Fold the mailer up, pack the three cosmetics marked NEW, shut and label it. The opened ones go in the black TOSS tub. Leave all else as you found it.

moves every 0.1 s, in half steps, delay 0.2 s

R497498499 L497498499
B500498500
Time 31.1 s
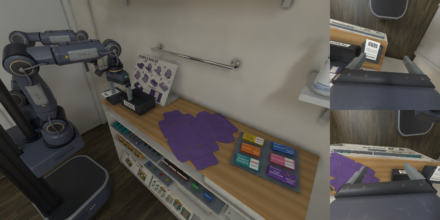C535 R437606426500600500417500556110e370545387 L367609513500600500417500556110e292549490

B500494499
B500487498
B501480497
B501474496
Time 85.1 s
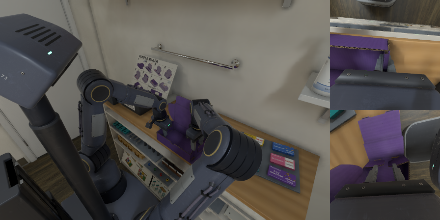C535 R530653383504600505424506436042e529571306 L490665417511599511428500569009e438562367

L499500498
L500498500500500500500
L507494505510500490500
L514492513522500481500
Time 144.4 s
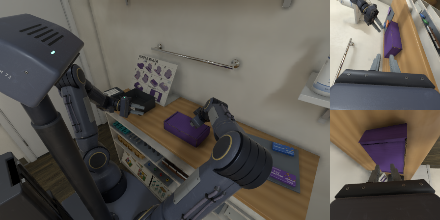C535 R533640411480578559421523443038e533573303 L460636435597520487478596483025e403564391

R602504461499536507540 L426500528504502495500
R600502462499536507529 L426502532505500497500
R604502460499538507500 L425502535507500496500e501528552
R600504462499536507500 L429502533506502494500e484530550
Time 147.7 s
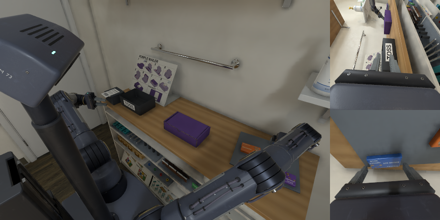C535 R638661388528582551412500548103e557602314 L392646476599507486493600501025e361607419

hold
R501498497500500500460
R501498497500500500460
R499498498500500500460
hold
R499498498500500500460
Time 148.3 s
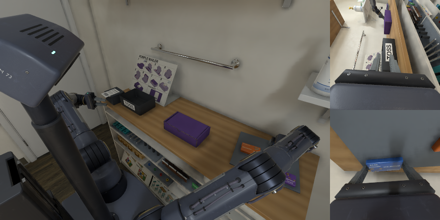C535 R638663388528582550412500548103e558603314 L392646476599507486493600501025e361607419

R501500497500500500490
R501500497500500500490
R499500498500500500490
hold
hold
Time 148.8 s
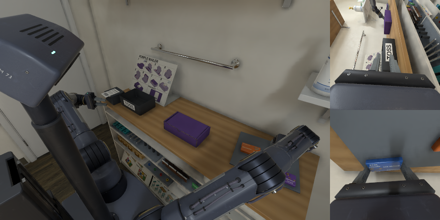C535 R638662388528582550412500548089e558603314 L392646476599507486493600501025e361607419

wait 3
R501474497
R493450499
R455446502500504500500
R416458506500506500500
R398460506500508500500 L499498498
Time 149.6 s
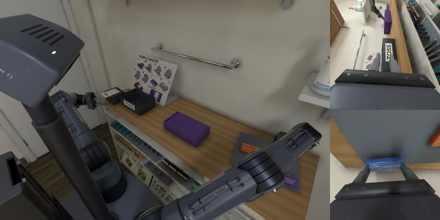C535 R636656388528582550412500548089e554597313 L393646476599507486493600501025e361607419

R397466505500508500500
R394468502500508500500
R393470498500508500500
R391474494501508502500
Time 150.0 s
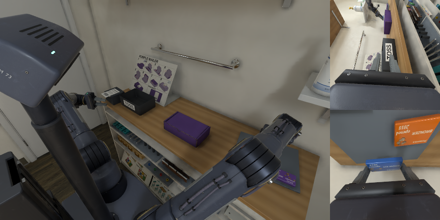C535 R618649390531582549415501553089e544583309 L392646476599507486493600501025e361608419

R394480490499508503500
R395482488498508501500
R395482488498508501500
R394480486500508500500
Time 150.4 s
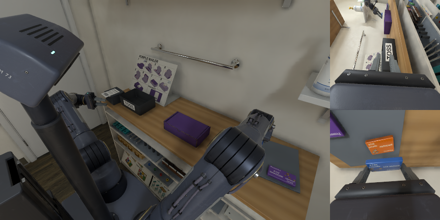C535 R592643389534582547419500559089e525568302 L392646476599507486493600501025e361608419

R402484488501508502500
R439490493
R479496496
hold
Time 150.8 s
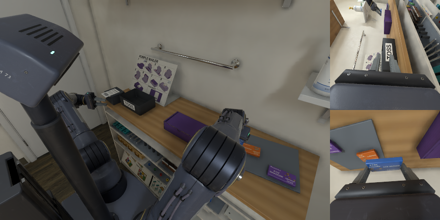C535 R570640387537581545423500563089e515564295 L392646476599507486493600501025e361607419

R501498497500500500500
R499498498
hold
B500501500
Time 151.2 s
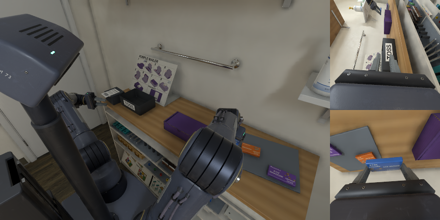C535 R569640386536582544423500563089e515564295 L393646476599507486493600501025e362607419

B501508500
B502521501
B503535502
B504547502
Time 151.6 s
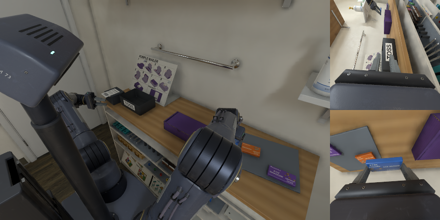C535 R568640387536582545423500563089e514564296 L392646476599507486493600502025e361608420

B505555502
B505558502
B505557502
B504551502
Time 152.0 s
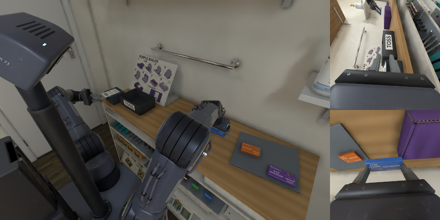C535 R555640402536582545422500563089e502564311 L379646491599507487493600501025e348608434

B504543502
B503530501
B501515501
hold
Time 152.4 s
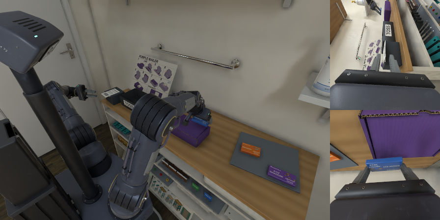C535 R540640420536582545422500563089e487564328 L363646508599507487493600501025e333607450

hold
hold
hold
hold
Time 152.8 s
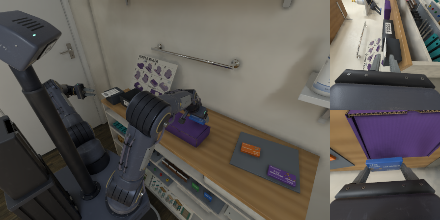C535 R538640422536582545422500562089e485564331 L360646510599507488493600502025e330607452

hold
R463498528
R426498557
R412498568
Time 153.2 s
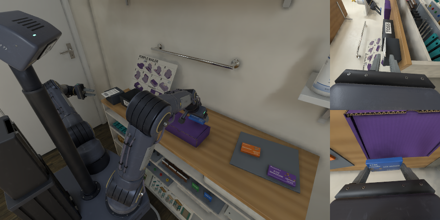C535 R538640423536582545422500562089e485564331 L360646510599507488493600501025e330608452

R413496567
R412496568500502500500
R411498566
R411498566
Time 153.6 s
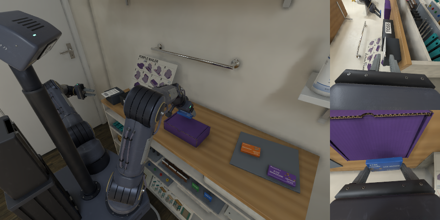C535 R520639437536582545422500563089e481563340 L360646510599507488493600501025e330607452

R413498567503502501500
R413498567
R412496568
R412496568500502500500
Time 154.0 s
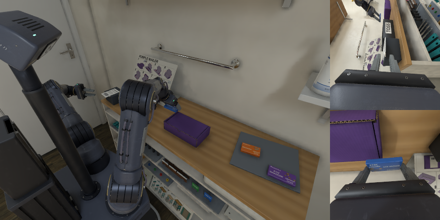C535 R501639452537582544423500564089e473564353 L360646510599507488493600501025e330607452

R412498568
R412498565
R412496568
R413496567503502501500
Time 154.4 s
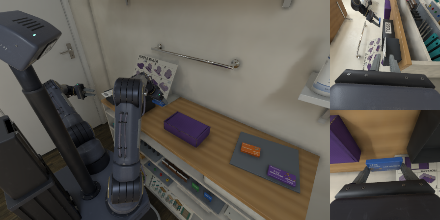C535 R480639469538582543424500565089e461570370 L360646510599507488493600501025e330607452

R412498568
R413498567500502500500
R413502567
R425520558
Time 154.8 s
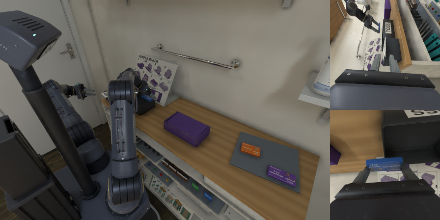C535 R463639482538582543425500566089e453576380 L360646510599507488493600501025e330607452

R439546547
R468576525
R492596507
R505588497
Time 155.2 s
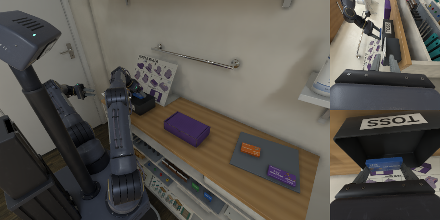C535 R447644495538582542426500567089e443592394 L360646510599507488493600501025e330607452

R506564494500500500510
R502532495
R501510497
R501498497
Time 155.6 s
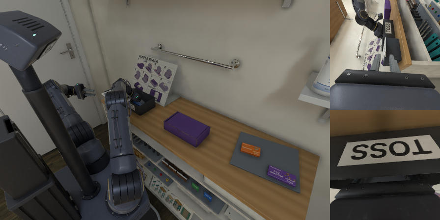C535 R446663496538582542425500567089e441596397 L360646510599507488493600501025e330607452

hold
hold
hold
hold
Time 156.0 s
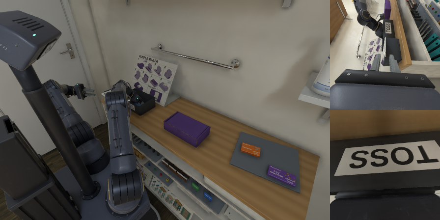C535 R446663496538582542425500567099e441596397 L360646510599507488493600501025e330607452

R499452498
R499406498
R502386492
R514400483
R541428463
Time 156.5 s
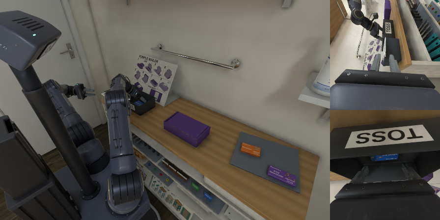C535 R446651496538582543425500567099e442594395 L360646510599507488493600501025e330607452

R568464441
R583488426
R584498425
R586500424
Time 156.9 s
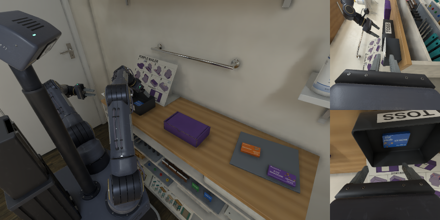C535 R459638485538582543425500566099e450579383 L360646510599507488493600501025e330607452

R586500424
R584498425
R584498428500500500511
R584498428
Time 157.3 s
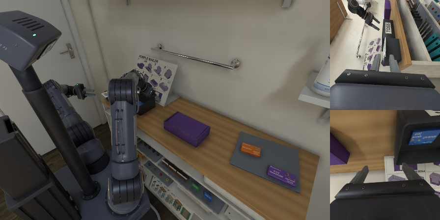C535 R475639471538582543425500566099e458571372 L360646510599507488493600501025e330607452

R584500425
R583500426
R582498429
R584498425500502500500
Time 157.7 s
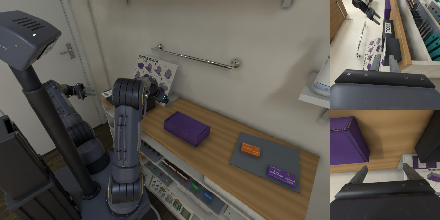C535 R493639456538582543425500566109e467565358 L360646510599507488493600501025e330607452

R584500425
R584500425500500500500
R587500426
R584498428500498500500
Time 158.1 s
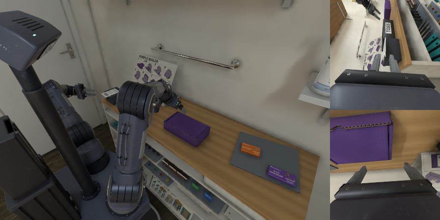C535 R511639441538582543425500567110e475562345 L360646510599507488493600501025e330607452

R583498426
R583500426500496500500
R585500427
R587500426500498500500
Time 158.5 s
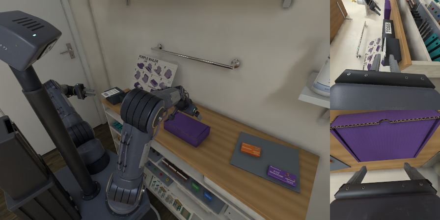C535 R531639424537582544424500565110e482563330 L360646510599507488493600501025e330607452

R584498428500496500500
R581498427
R581498427499498498500
R584500425499498498500
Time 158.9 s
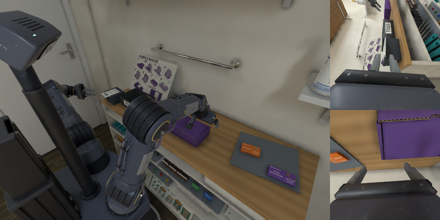C535 R550639408536582545422499563110e485564323 L360646510599507488493600501025e330608452

R585500427500496500500
R585500427500496500500
R585500427
R583500426500496500500
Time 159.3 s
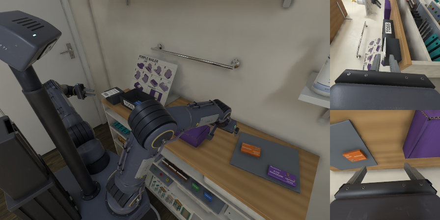C535 R566639395535582545421500561110e487565321 L360646510599507488493600501025e330608453

R583500426
R583500426499496498500
R584502428
R584510428500498500500
